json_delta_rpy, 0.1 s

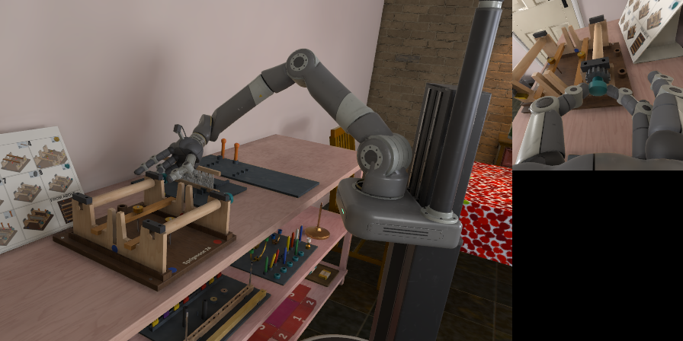R 698 -48 115, 32 85 -42, 86 -45 -26, 27, tips 0 -26 175, 30 94 177, 0 24 177, -30 94 177. Base. Camera 374 1137 543, 4 -95 -30, -99 -7 9

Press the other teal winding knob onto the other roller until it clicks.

{"arm": {"position": {"x": -0.3, "y": -2.4, "z": 0.1}, "grip": 0.19, "thumb": {"thumb_x": 0.0, "thumb_y": -1.4, "thumb_z": 0.0}, "middle": {"middle_x": 0.0, "middle_y": 1.4, "middle_z": 0.2}}}
